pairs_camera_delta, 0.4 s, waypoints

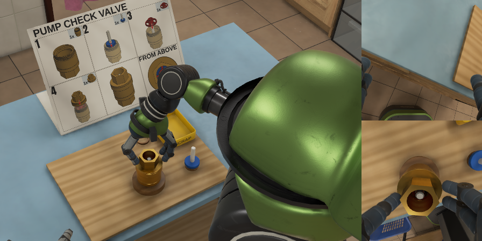R -75 87 1329, -2 70 71, 95 -21 22, 53, tips 0 -35 145, 12 35 147, -12 34 147. L -282 295 1133, -23 16 96, 61 -74 27, 126, tips 0 75 145, 12 -74 147, -12 -74 147. Camera 1128, 4 -70 -71

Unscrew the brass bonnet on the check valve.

R: position x=-3 y=+0 z=-2 rotation rx=-0.9 ry=+25.4 rz=+27.9 grip=-12 thumb thumb_x=+0 thumb_y=+6 thumb_z=+0 index index_x=+0 index_y=-7 index_z=+0 middle middle_x=+0 middle_y=-7 middle_z=+0 | L: position x=+0 y=+0 z=+0 rotation rx=+0.0 ry=+0.0 rz=+0.0
